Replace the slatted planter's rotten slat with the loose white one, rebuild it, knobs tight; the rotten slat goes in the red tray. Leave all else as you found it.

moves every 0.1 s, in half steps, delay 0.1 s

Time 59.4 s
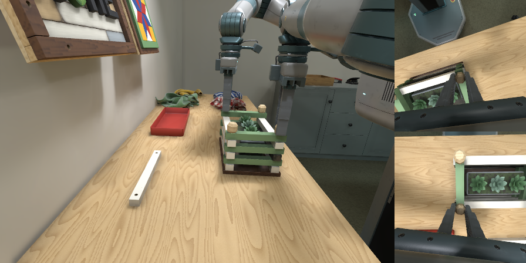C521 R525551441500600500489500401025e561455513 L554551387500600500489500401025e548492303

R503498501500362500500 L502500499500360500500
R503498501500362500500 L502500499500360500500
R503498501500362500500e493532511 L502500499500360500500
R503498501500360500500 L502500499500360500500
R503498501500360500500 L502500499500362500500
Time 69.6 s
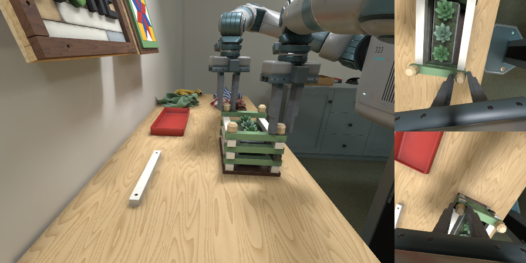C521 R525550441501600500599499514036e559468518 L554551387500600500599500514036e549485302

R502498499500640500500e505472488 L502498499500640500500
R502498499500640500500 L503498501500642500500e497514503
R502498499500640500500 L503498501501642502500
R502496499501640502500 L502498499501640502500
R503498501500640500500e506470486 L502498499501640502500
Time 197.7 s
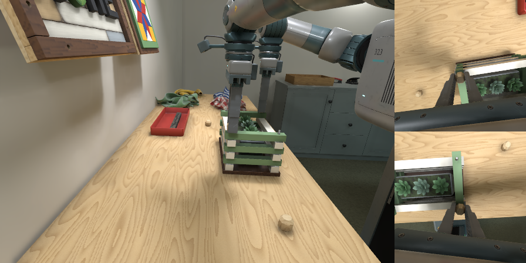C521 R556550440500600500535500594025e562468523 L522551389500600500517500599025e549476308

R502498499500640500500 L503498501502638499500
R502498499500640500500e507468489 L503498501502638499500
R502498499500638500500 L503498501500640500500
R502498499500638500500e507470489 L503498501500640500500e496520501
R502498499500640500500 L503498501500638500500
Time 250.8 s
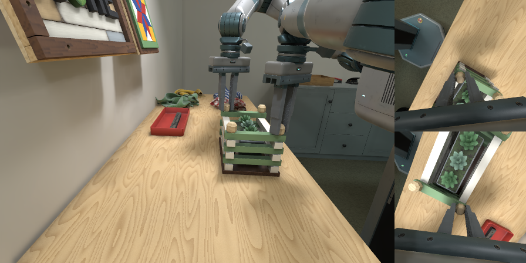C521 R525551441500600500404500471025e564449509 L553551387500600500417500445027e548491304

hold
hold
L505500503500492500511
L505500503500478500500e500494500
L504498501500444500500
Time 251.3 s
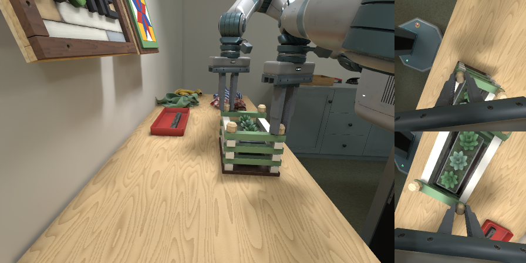C521 R525551441500600500404500471025e564449509 L553551388500600500414500449036e548491304

L502498499502410499500
L502498499502386499500
L502498499500376500500e503482497
L502498499500372500500
L502498499500372500500
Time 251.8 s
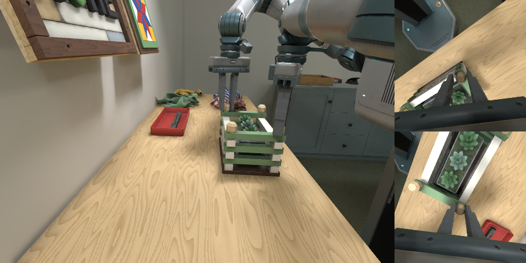C521 R525551441500600500404500471025e564449509 L553551388500600500461500408036e548489303

L502498499500372500500
L503498501500374500500e503482501
L503498501500374500500
L503498501500374500500
L502500499500372500500
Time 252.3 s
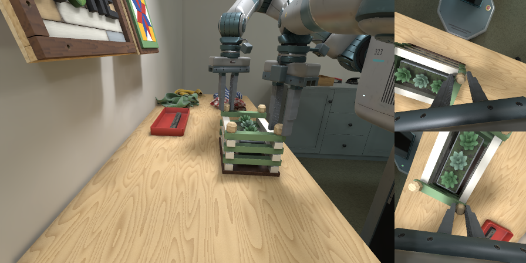C521 R525551441500600500404500471025e564449509 L553551388500600500553500415036e549484303

L502498499500380500500e504480499
L502498499500416500500
L502498499500456500500
hold
L502498499
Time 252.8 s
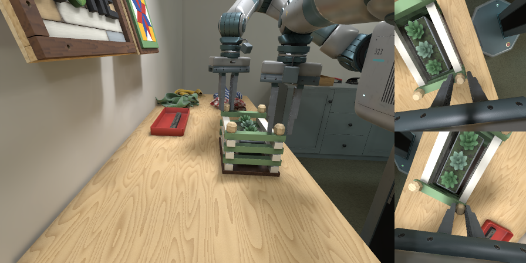C521 R525551441500600500404500471025e564449509 L553551388500600500596500473036e550481303

hold
hold
L502498499500500500464
hold
hold
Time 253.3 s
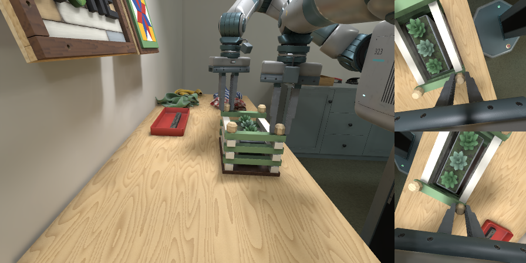C521 R525551441500600500404500471025e564449509 L553551388500600500597500475025e550481303

hold
L502498499500524500500
L502498499500568500500
L503498501500608500500
L503498501500632500500e496522499
L503498501500612500500
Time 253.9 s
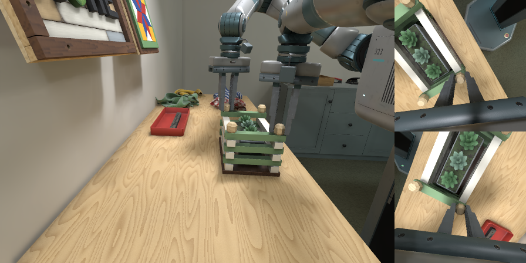C521 R525551441500600500404500471025e564449509 L553551388500600500585500447028e549482303

L500498500500570500500
hold
hold
hold
hold
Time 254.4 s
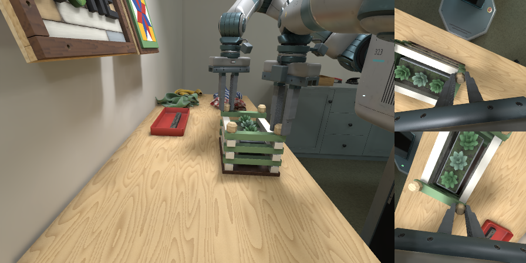C521 R525551441500600500404500471025e564449509 L553551387501600500548500412025e549484303

L501500502501534502500
L501500502501568502500
L501500502501594502500
L501500502500596500500
L501498504500568500500
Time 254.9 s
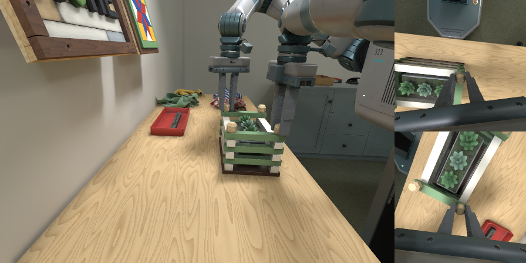C521 R525551441500600500404500471025e564449509 L553551387500600500513500401028e549486303

L501498504500536500500
hold
hold
hold
L501498504503538501500e501500497
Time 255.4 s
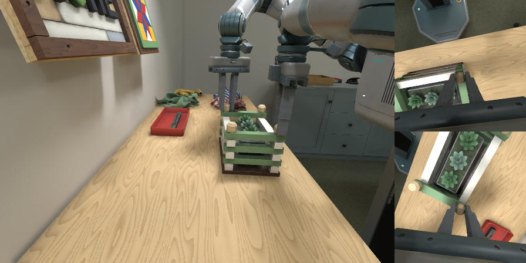C521 R525551441500600500404500471025e564449509 L553551387500600499490499400027e548488304

L501498504502574499500
L501498504502600499500
L503498503500602500500
L503498503501576502500
L503500503500542500500
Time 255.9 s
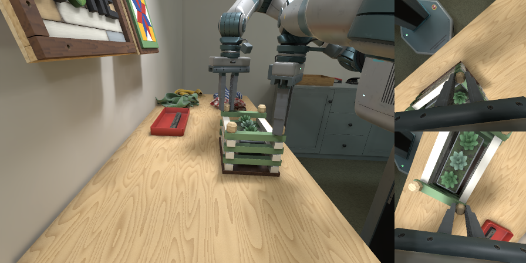C521 R525551441500600500404500471025e564449509 L553551387500600499440500420028e548489303

L503500503502516499500
hold
hold
hold
L505500503500536500500
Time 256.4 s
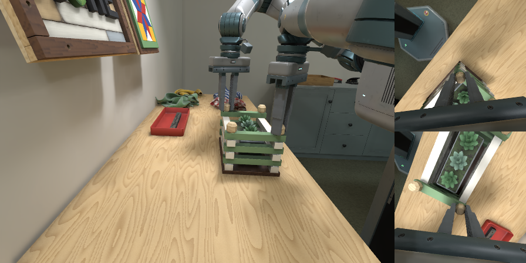C521 R525551441500600500404500471025e564449509 L553551387500600500431500428027e548490303

L505500503500570500500
L505498503500594500500
L503498503502596499500e500510500
L503498503502568499500
L505498503
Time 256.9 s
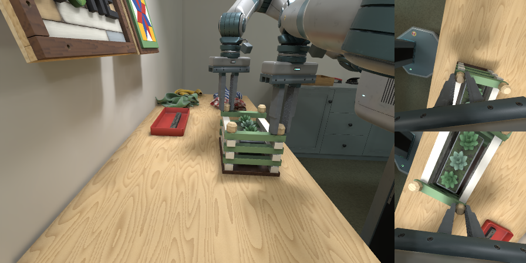C521 R525551441500600500404500471025e564449509 L553551387500600500404500471027e548492304

L504498501500514500500
hold
hold
hold
L504498501500494500510
L505498503500478500509
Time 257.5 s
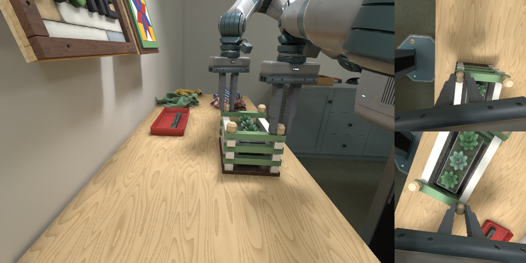C521 R525551441500600500404500471025e564449509 L553551387500600500402500481027e548492304

L504498501500440500500
L503500501500400500500
L502500499500372500500
L502500499500360500500
L502498499500358500500e503480497
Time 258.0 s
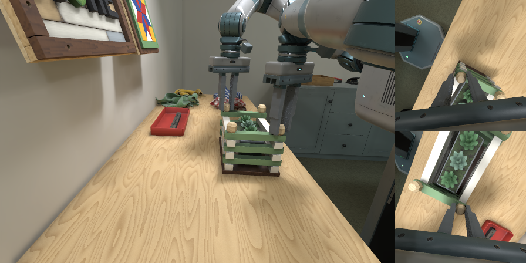C521 R525551441500600500404500471025e564449509 L553551388500600500423500436036e548490304

L502498499500358500500
L500498500500358500500
L502498499500356500500
L503498501500356500500e504478499
L503498501500358500500
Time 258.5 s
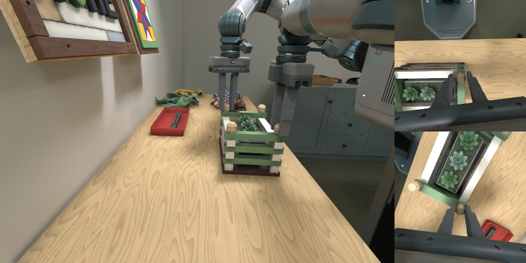C521 R525551441500600500404500471025e564449509 L553551388500600500519500402036e549486303

L502498499500358500500
L502498499500366500500
L502498499500404500500
L503498501500450500500
hold
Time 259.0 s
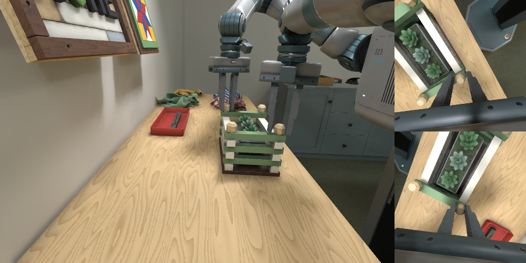C521 R525551441500600500404500471025e564449509 L553551388500600500592500462036e550482303

hold
hold
hold
L502498499500500500464
hold
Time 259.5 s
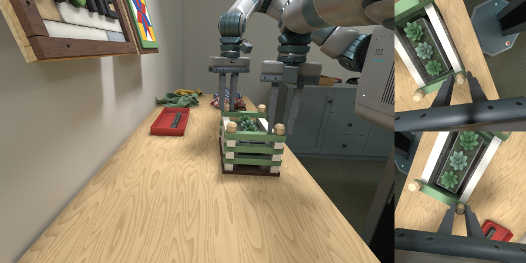C521 R525551441500600500404500471025e564449509 L553551388500600500595500469033e550482303

hold
hold
L502498499500514500500e501498502
L502498499500538500500
L502498499500564500500
L502498499500578500500
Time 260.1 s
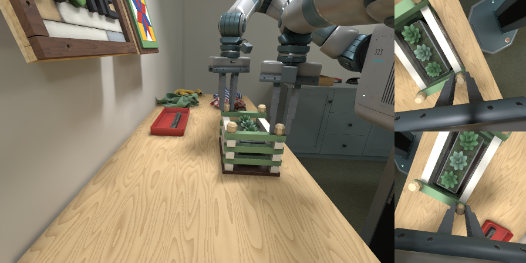C521 R525551441500600500404500471025e564449509 L553551388500600500591500458027e550481303

L502498499500568500500
hold
L501500502501518502500
hold
hold
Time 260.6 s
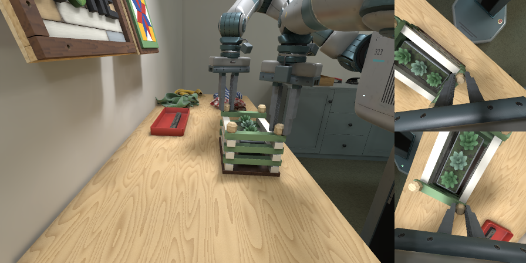C521 R525551441500600500404500471025e564449509 L553551388500600500571500430027e549484303

hold
L501500502500536500500
L501500502500570500500e498508501
L501500502500594500500
L501498502501594502500
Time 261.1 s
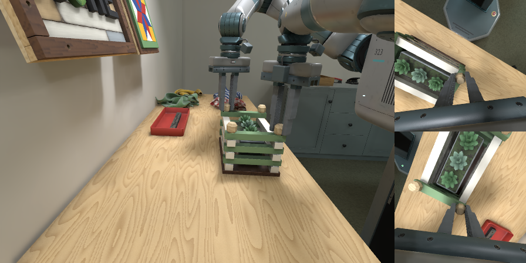C521 R525551441500600500404500471025e564449509 L554551387501600500552499414026e549484303

L501498502501568502500
hold
L501498502500516500500
hold
hold
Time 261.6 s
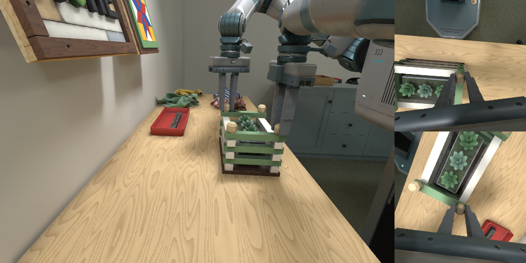C521 R525551441500600500404500471025e564449509 L554551387500600499518499402027e549486303

hold
L501498504502548499500
L501498504502586499500
L501498504503580501500
L501500504501546502500
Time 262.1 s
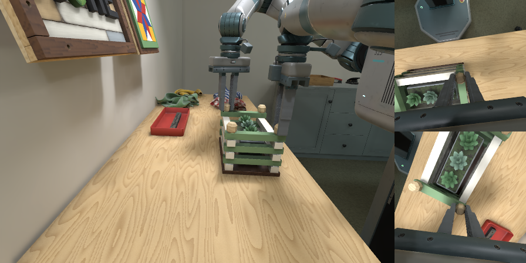C521 R525551441500600500404500471025e564449509 L554551387501600500488500401027e549487303

hold
hold
hold
L501498504502530499500e500504500
L501498504502560499500
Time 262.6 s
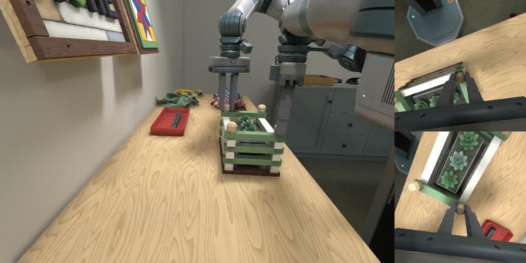C521 R525551441500600500404500471025e564449509 L553551387500600499474499403026e548488303

L501498504502584499500
L501498504500594500500
L503500503500596500500e497514503
L503500503500592500500
L505500503500564500500
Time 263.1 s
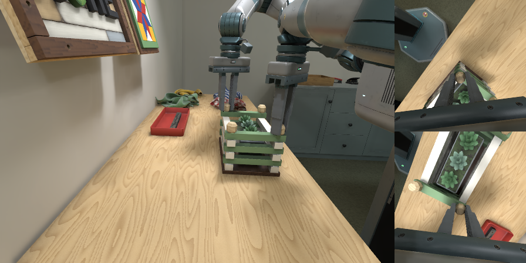C521 R525551441500600500404500471025e564449509 L553551387500600499424500435028e548490304

L505500503502534499500
hold
hold
hold
L505498503500528500500
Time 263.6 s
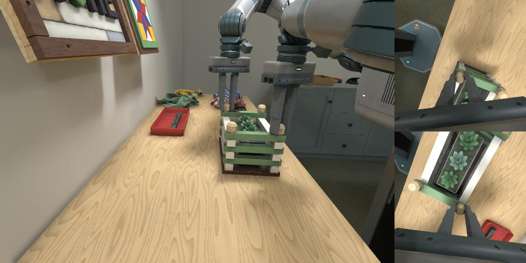C521 R525551441500600500404500471025e564449509 L553551387500600500412500453025e548491304

L505498503500554500500
L505498503500574500500
L505498503500578500500
L505500503500556500500
L504500501
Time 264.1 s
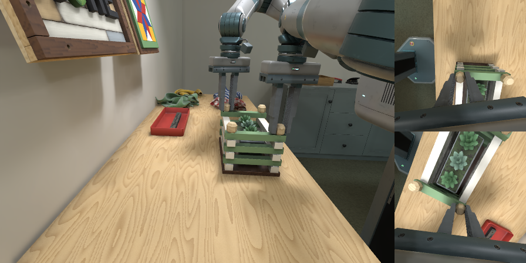C521 R525551441500600500404500471025e564449509 L553551388499600500400499490028e548493304

L504500501499512498500
hold
hold
hold
L504500501500492500510
L504500501500480500509e501492497
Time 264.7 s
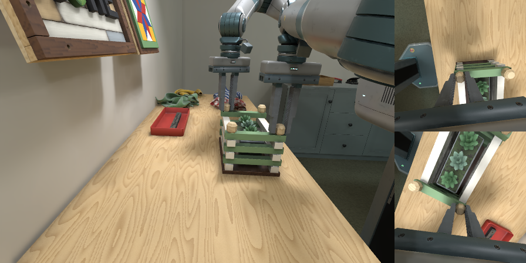C521 R525551441500600500404500471025e564449509 L553551388500600500400500498027e547494304

L503498501500444500500
L502498499500408500500
L502498499500382500500
L502498499500372500500
L502498499500370500500
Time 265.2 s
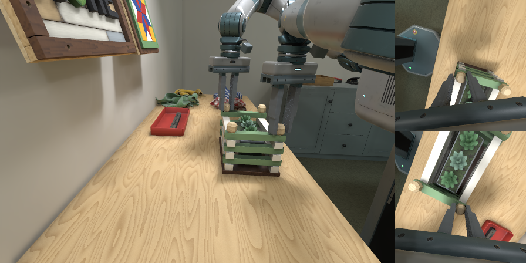C521 R525551441500600500404500471025e564449509 L553551388500600499411500454036e548491304

L502498499500370500500e503484497
L503498501501370502500
L503498501501370502500
L502498499500370500500e504482499
L500498500500376500500
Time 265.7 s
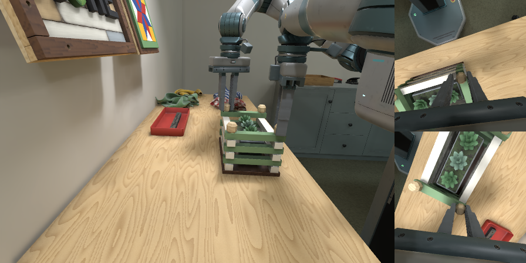C521 R525551441500600500404500471025e564449509 L554551388500600500489500401036e548487304

L500498500500412500500
hold
hold
hold
hold
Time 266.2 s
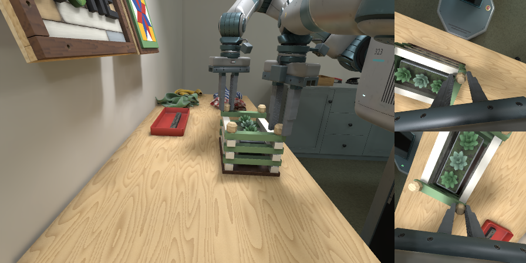C521 R525551441500600500404500471025e564449509 L553551388500600500545500411036e549485303

L502498499500500500464
hold
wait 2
L503498501500506500500
L503498501500538500500
L503498501500578500500e498510501
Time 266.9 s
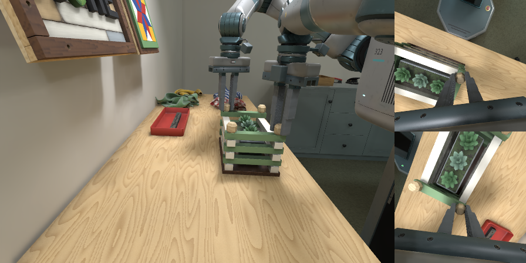C521 R525551441500600500404500471025e564449509 L553551387500600500545499411025e549485303

L501498502500606500500
L501498502503610501500
L501498502502582499500
hold
hold
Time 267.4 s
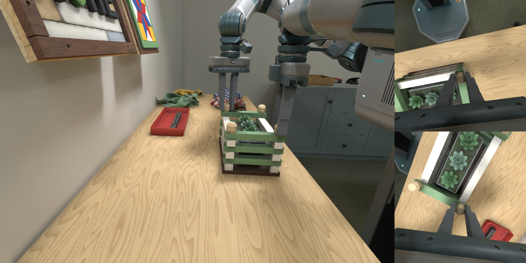C521 R525551441500600500404500471025e564449509 L553551387500600500484500401027e549488303

L503500503501504502500
hold
hold
hold
R502498499500500500515 L503500503500500500514
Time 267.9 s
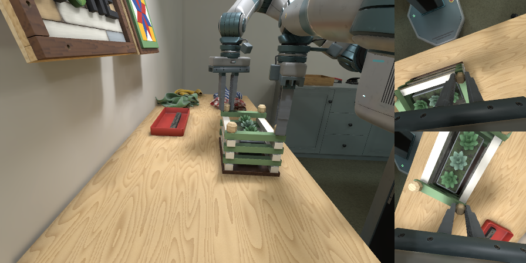C521 R525551441500600500404500471025e564449509 L553551387500600500477500403026e548488303

hold
R503500501
hold
R503484501 L502482499
R503454501e513478500 L502454499
